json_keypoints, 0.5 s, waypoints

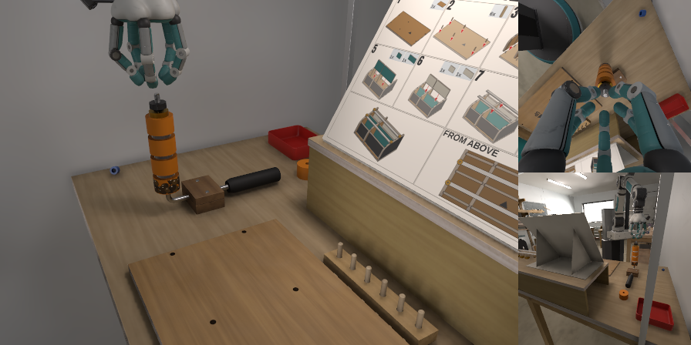R 553 -119 267, 0 0 -100, 67 -74 0, 32, tips 0 -24 146, 23 -7 146, 13 19 146, -15 19 146, -23 -7 146. Base. Camera -90 -503 455, 85 26 -45, 29 -96 0
{"arm": {"points": [553.1, -119.1, 387.4, 535.4, -99.7, 267.5, 570.2, -137.9, 267.3], "thumb": [0.0, -24.0, 146.2], "index": [22.8, -7.2, 146.0], "middle": [13.3, 19.5, 146.0], "ring": [-14.6, 19.2, 146.0], "little": [-22.9, -7.3, 146.5]}, "base": [0.0, 0.0, 0.000]}

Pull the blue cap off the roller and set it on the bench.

{"arm": {"points": [554.6, -120.2, 361.1, 536.9, -100.8, 241.2, 571.8, -139.0, 241.0], "thumb": [0.0, -24.3, 146.6], "index": [23.1, -7.4, 146.1], "middle": [13.5, 19.6, 146.1], "ring": [-14.7, 19.4, 146.0], "little": [-23.1, -7.5, 146.6]}}
